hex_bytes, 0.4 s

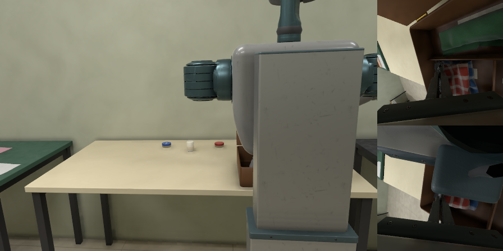R 281 456 1155, -60 79 15, 79 61 -8, 5. L 292 456 1243, -62 79 0, 78 61 -12, 6. Base. Camera 535, -1 23 97, 100 4 0

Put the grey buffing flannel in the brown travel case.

80B9247AE800800800F6D8009297B2800800800F5F800800800
